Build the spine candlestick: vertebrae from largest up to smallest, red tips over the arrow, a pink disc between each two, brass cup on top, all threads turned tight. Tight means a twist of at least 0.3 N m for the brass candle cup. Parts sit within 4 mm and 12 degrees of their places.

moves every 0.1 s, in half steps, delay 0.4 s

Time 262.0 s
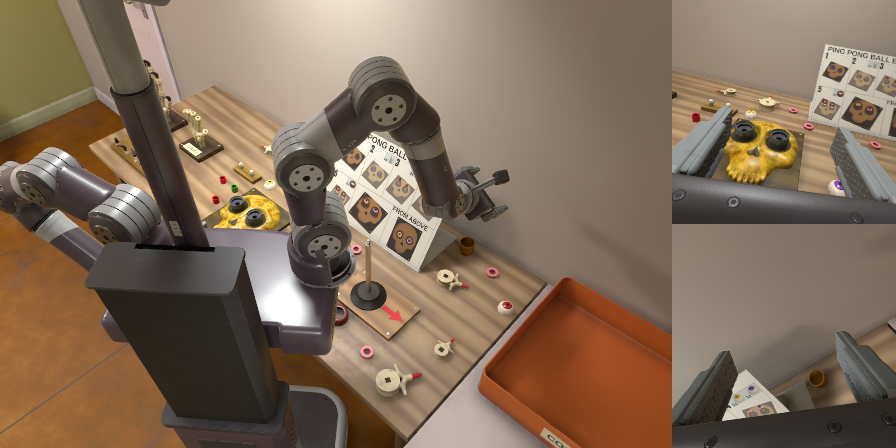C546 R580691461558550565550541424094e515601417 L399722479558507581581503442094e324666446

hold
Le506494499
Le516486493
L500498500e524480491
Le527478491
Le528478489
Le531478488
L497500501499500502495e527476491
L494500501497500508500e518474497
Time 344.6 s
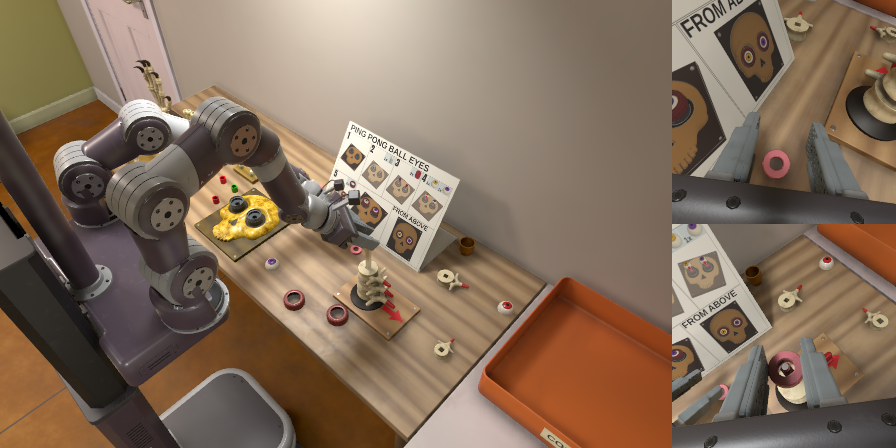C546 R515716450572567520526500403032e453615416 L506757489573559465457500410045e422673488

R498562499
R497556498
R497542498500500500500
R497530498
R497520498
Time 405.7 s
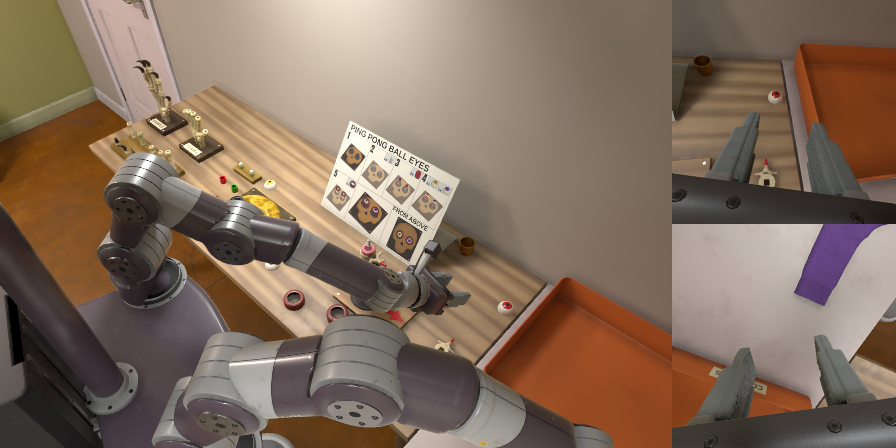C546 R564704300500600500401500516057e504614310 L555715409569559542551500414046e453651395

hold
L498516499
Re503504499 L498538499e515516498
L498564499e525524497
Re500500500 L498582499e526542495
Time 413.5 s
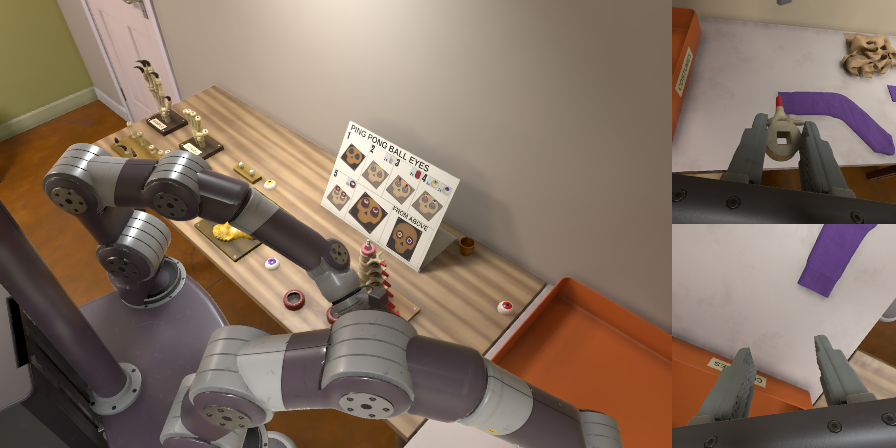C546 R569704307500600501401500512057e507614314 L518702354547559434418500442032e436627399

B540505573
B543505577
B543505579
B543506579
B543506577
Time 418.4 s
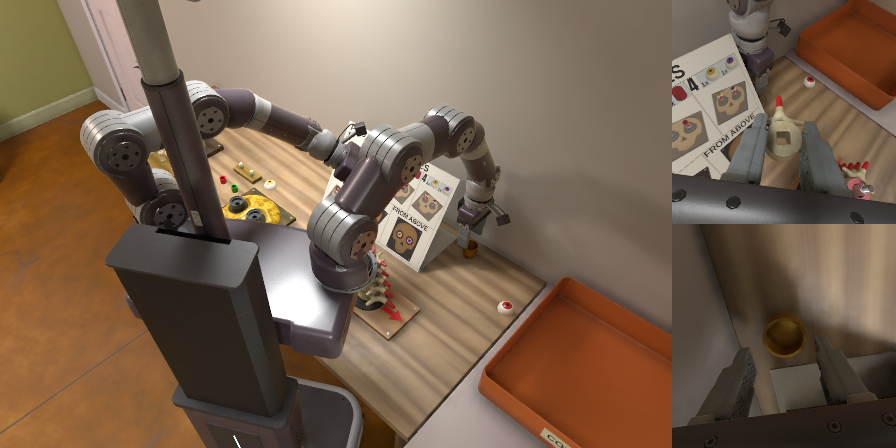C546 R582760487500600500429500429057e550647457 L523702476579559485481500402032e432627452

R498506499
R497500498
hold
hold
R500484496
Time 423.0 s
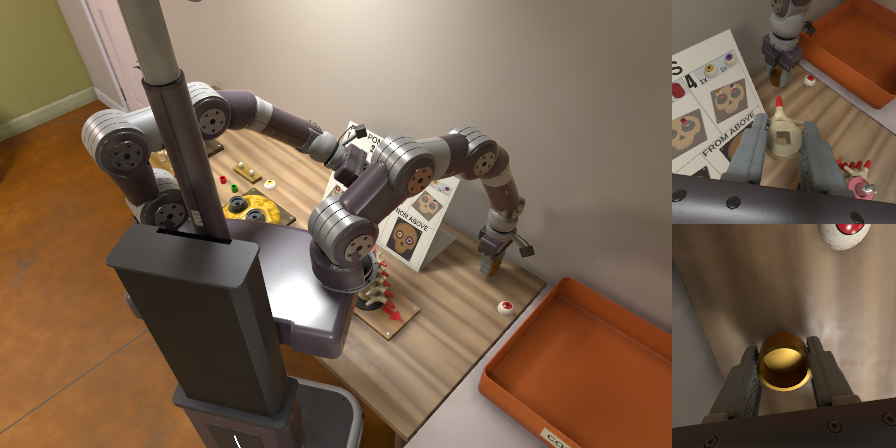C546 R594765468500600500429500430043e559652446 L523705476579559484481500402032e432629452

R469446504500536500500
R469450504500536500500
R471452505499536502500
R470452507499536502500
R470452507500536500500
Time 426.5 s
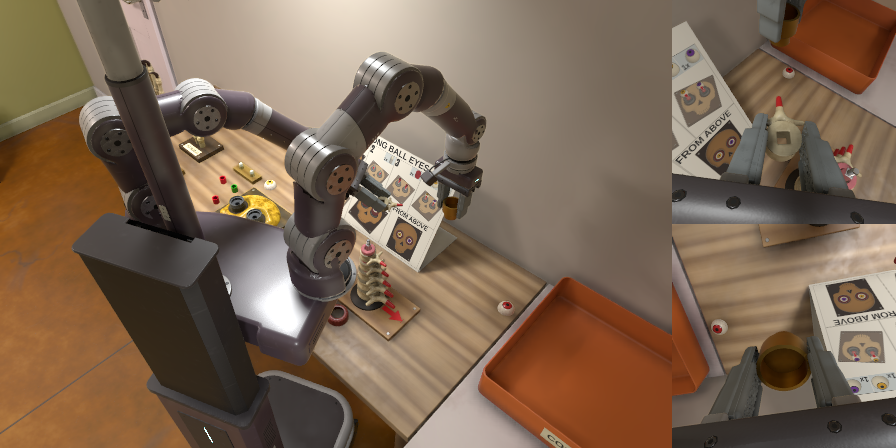C546 R560706460500600500431500572043e516605428 L521708466576559472465500406032e429630459

B500544422
B500542425
B500539429
B500536435
B500532441
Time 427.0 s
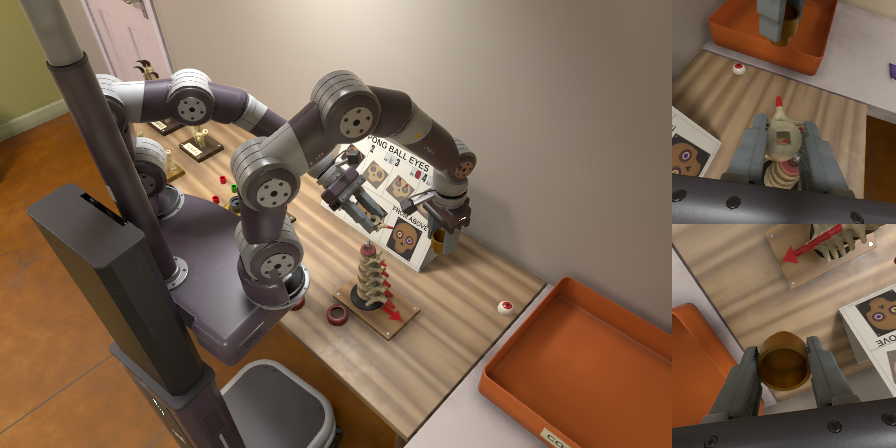C546 R549706433500600500454500589043e498605415 L513708450565559452441500420032e423630469

B499528450
B499522460
B499517470
B500510481
B500504492
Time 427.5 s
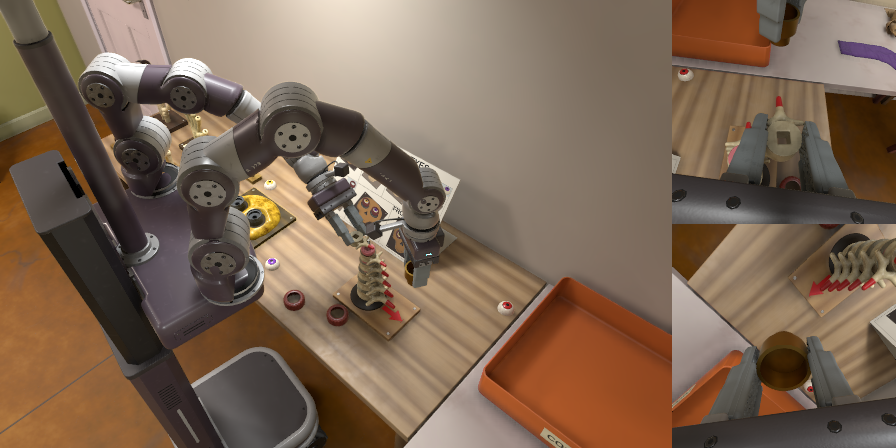C546 R533706413500600500478500598043e479605408 L503708438551559437422500438032e421630479

hold
hold
hold
hold
hold
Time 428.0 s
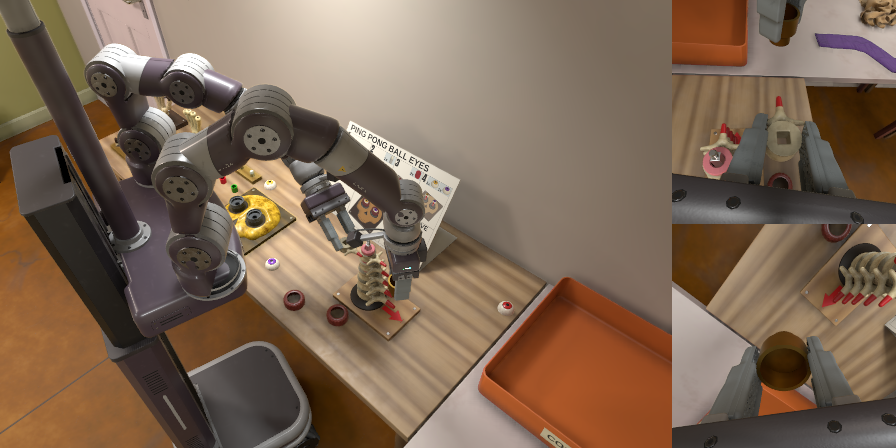C546 R525706406500600500488500599043e471605406 L498707435544559432416500446032e420630483

L504500509
L514504518
Re500502500 L526508530e533502511
L532508539
L535510543
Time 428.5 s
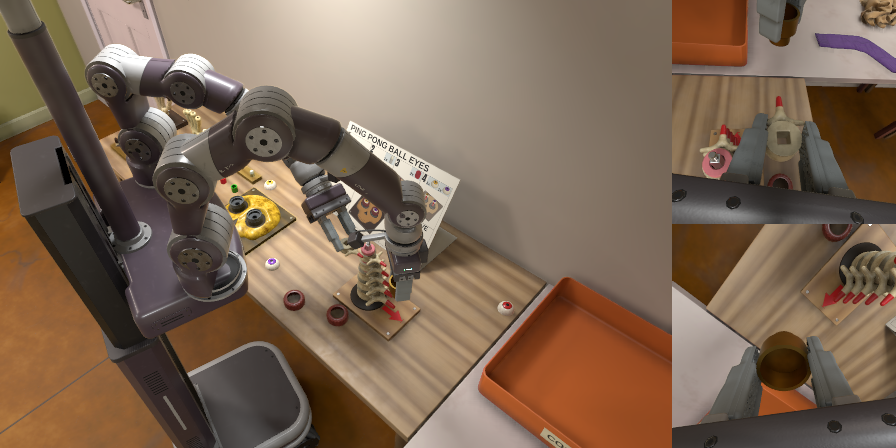C546 R526706406500600500488500599043e471605406 L498708435544559432416500446032e420630483

L532510539
L524506529
L513504520
L505512510
L499520502
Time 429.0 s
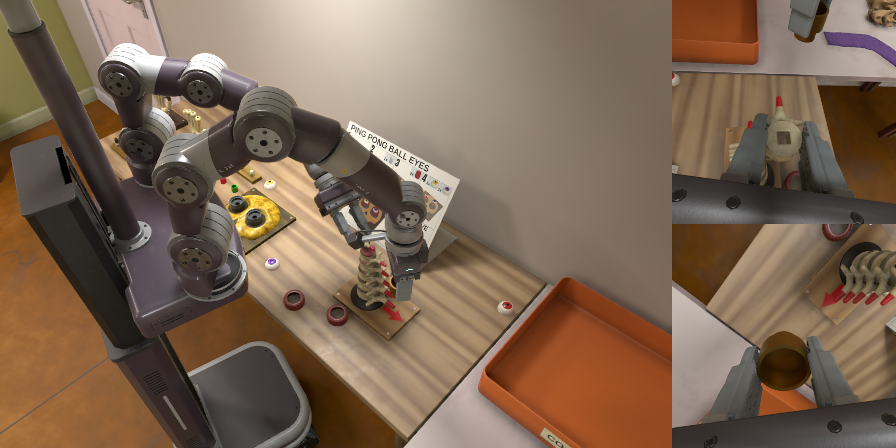C546 R526706406500600500488500599043e471606406 L506710442544559432416500446032e428631486

L497522501
L497520501
L496516502
hold
hold
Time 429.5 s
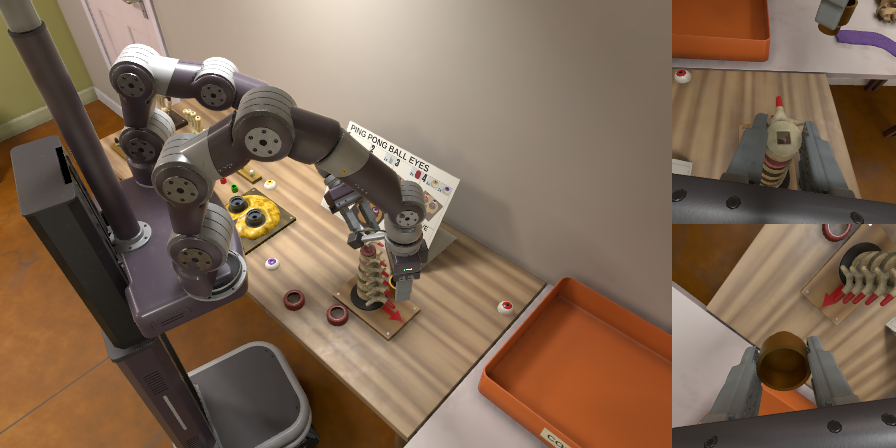C546 R526706406500600500488500599043e471605406 L510714447544559432416500446032e432635488

hold
L494506501
L494514501
L494518501
L495518504
L495516504
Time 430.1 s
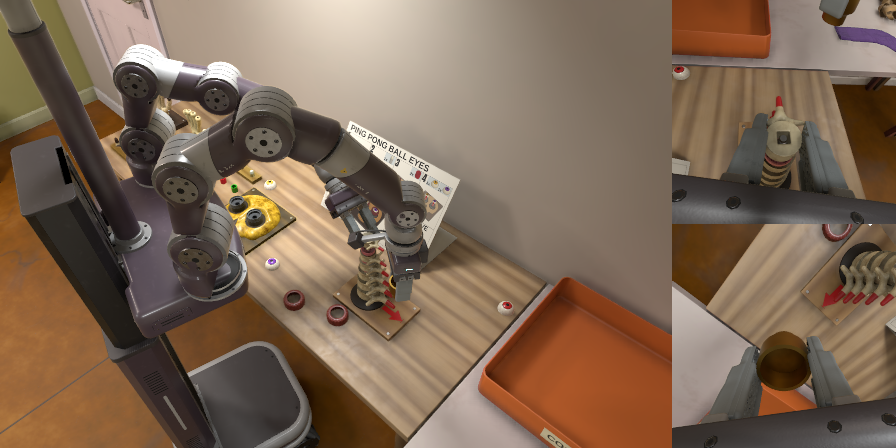C546 R526706406500600500488500599043e471605406 L511717447544559432416500445032e433637488

L495506504502502501514
hold
hold
L496496500
hold
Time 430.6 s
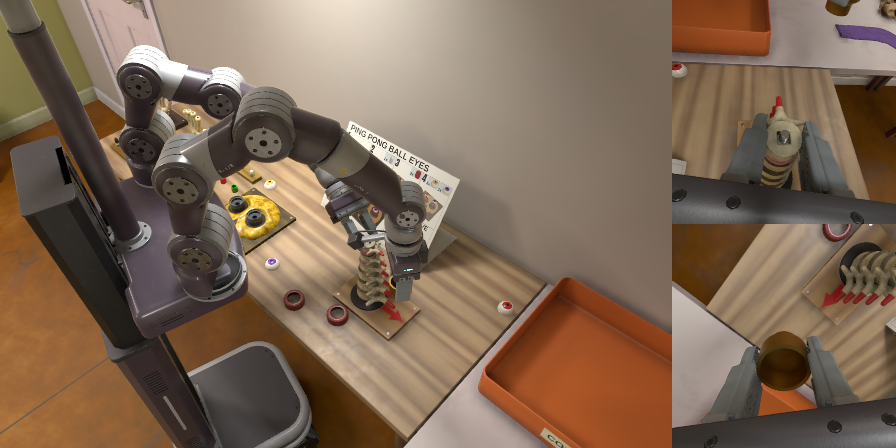C546 R526706406500600500488500599043e471606406 L511721446544558432416500446032e434640488

hold
hold
hold
R494496517500496500500 L490486513
R491496534500490500500 L480472528
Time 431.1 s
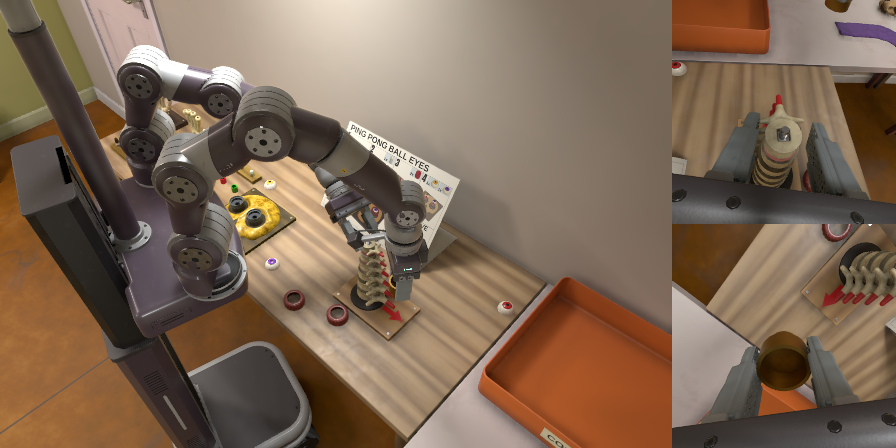C546 R526706406500600500488500599043e471606406 L510721447544559432416500446046e434640488

R484496556500482500500 L470458548500498500500
R481496573500478500500 L464452565500496500500
R477496587500474500500 L463460586500488500500
R476496596501470498500 L467476602500480500500
R477496598503470499500 L472486610500476500500
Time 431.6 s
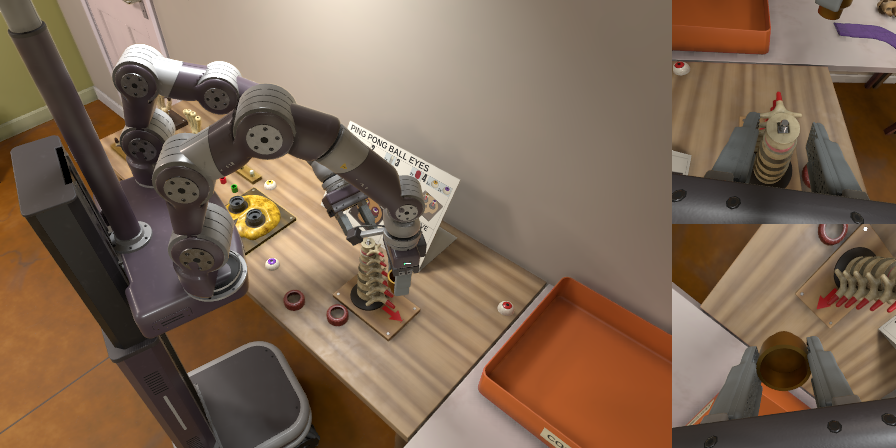C546 R525706411500600500483500598043e471605408 L508717451544559432416500446046e432637489

R478498597502470501500e496502521 L474492613502474501500e475478536
R477498590502472501500e498506522 L478496616502472501500e485474540
R480498577500476500500 L478498616500472500500
R486496557500482500500 L477500617500472500500
R491496537503488499500 L475500616502472501500
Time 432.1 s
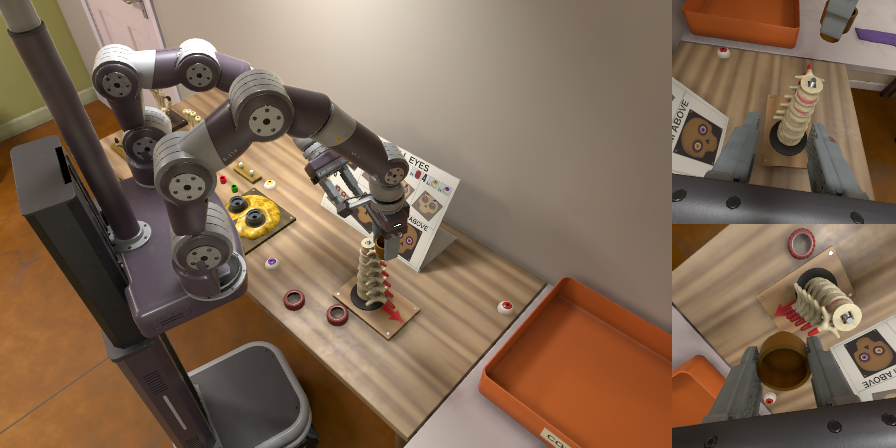C546 R520706435500600500458500591043e468605417 L500710476554558439425500433046e422629498

R494496517 L475498616502470501500
L476498615502470501500
R498498499500500500500 L475500616502470501500
L477500617500470500500
L475500619500470500500
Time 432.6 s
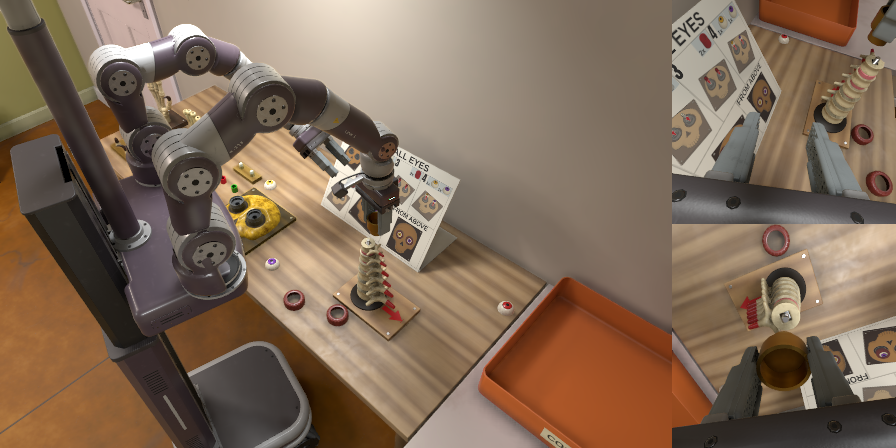C546 R516706452500600500443500582043e467606425 L494710507568558455445500417046e416625508

L475500616502470501500
L476498607502472501500
L477498594502476501500
L483498572503482499500
L488498549500486500500
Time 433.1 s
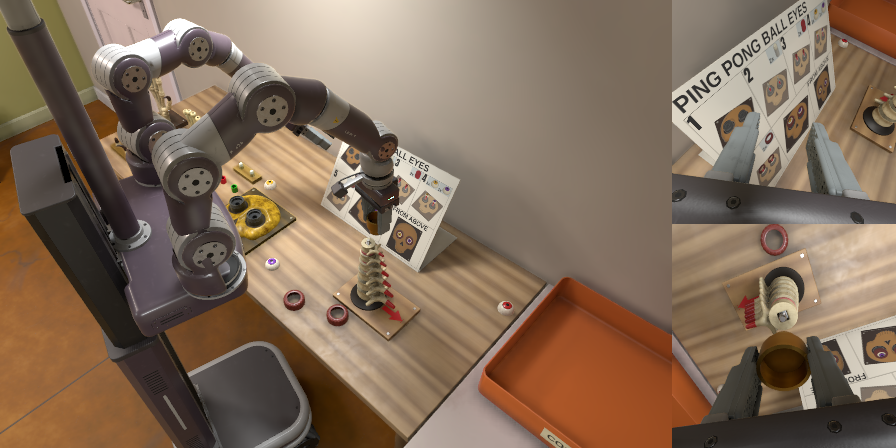C546 R516706452500600500443500582043e467606425 L488710538577558474469499405046e412625517

L494498525
hold
L498498499503498499500
hold
L498498499
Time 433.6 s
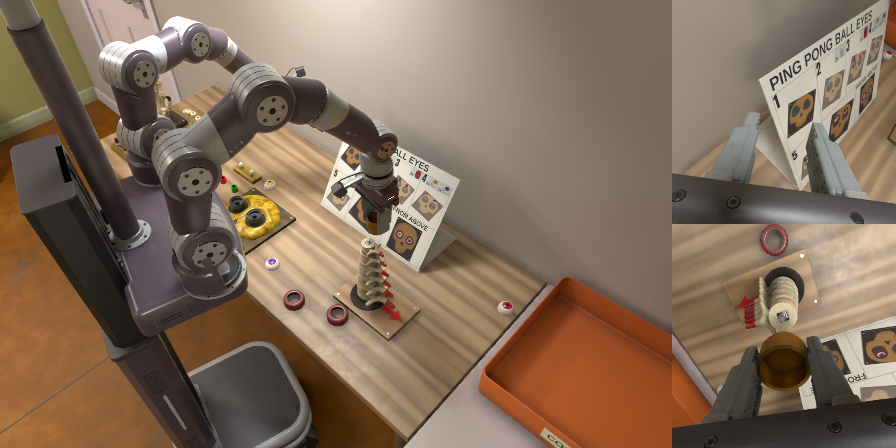C546 R516706452500600500443500582043e467606425 L484710558580559488485499401046e410627525

hold
hold
R499498497 L499498497
hold
L499498497
hold
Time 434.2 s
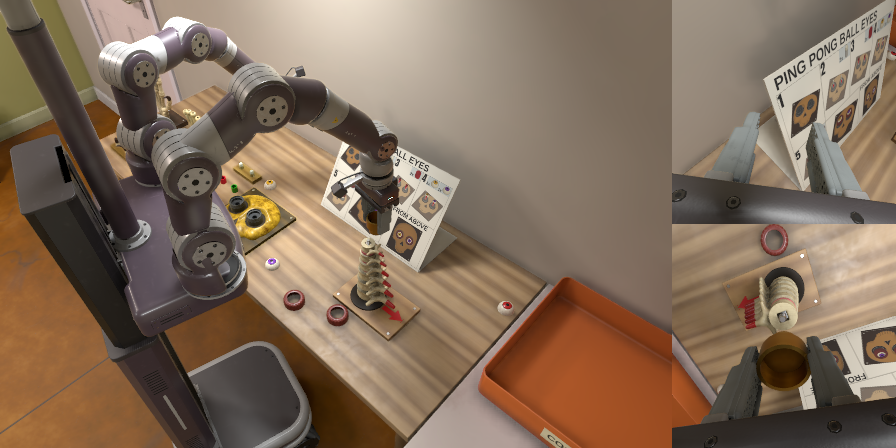C546 R516706452500600500443500582043e467606425 L484710558580559489486500401046e409627525

hold
R490504494
R480510490
R478512491 L499496497
R479510492499500502500
R487504494 L498498499
hold
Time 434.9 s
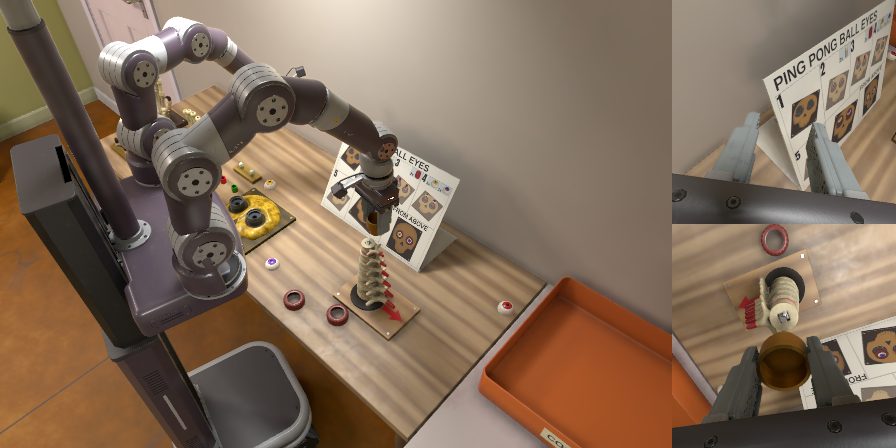C546 R515707451500600500443500582043e467606425 L485710558580559489486500401046e410627525

hold
hold
R498504499
R498512499499500497500
R500516500
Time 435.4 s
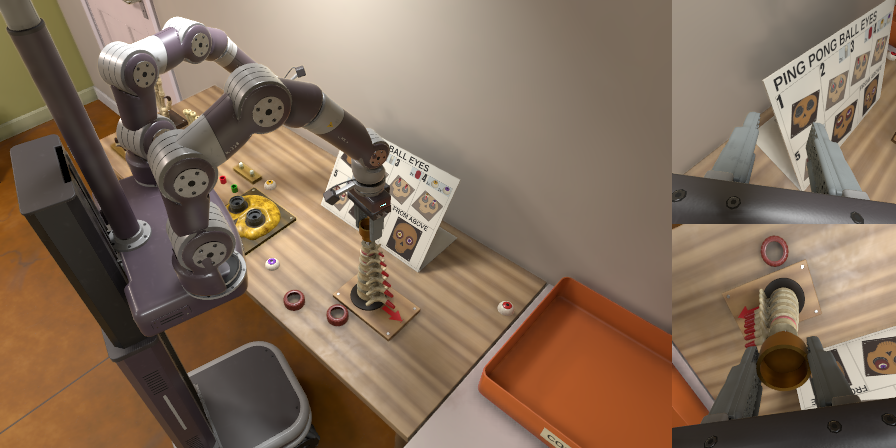C546 R512709450500600500443500582043e466606425 L485710558580559489486500401046e410627525

R499514497
hold
hold
hold
hold
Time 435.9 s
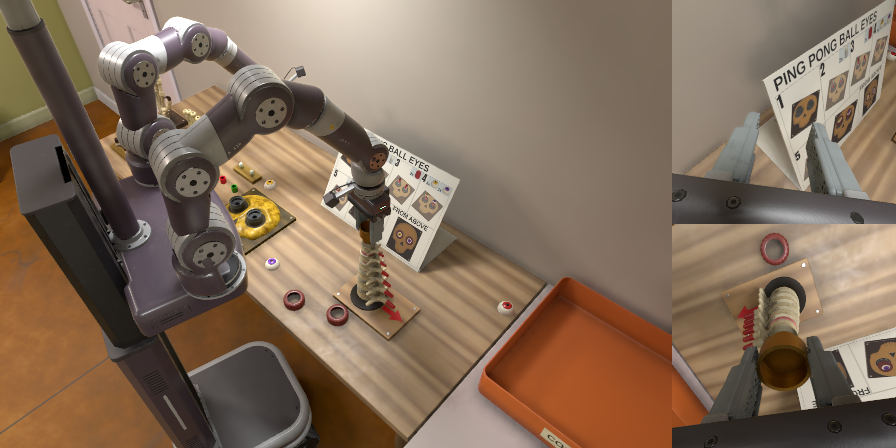C546 R512712450501600499443501582043e467607426 L485710558580559489486500401046e410627525

R498508499502516501500
R499508502500532500500
R497506501500538500500
R494506499501538498500
R494506494502540501500
R495506490502540501500
